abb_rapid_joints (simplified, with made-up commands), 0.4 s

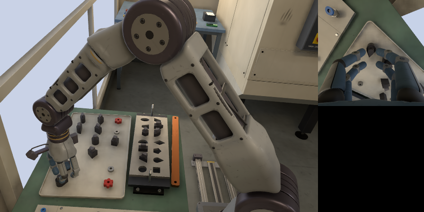R joints 22 36 104 0 40 26, 805 -207 868, 0 0 -100, 67 -74 0, 23, tips 19 -20 147, 18 20 146, -18 20 147, -18 -20 146. Torso joints 385. Base. Camera 576 342 1518, -7 -83 -56, -100 1 10
MoveAbsJ [21.9,36.4,103.9,0.1,39.7,25.9], v10, fine, tool0;
g_MoveTo 23.1;
Set_thumb [18.6,-19.5,146.6];
Set_index [18.4,19.6,146.4];
Set_middle [-18.4,19.7,146.5];
Set_ring [-18.4,-19.6,146.4];
Set_torso [385.5];
Set_base [0.0,0.0,0.0];

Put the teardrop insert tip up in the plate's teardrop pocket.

MoveAbsJ [21.9,36.7,104.0,0.1,39.3,25.9], v10, fine, tool0;
g_MoveTo 15.0;
Set_thumb [18.6,-14.5,146.5];
Set_index [18.4,14.6,146.4];
Set_middle [-18.4,14.7,146.5];
Set_ring [-18.4,-14.6,146.4];
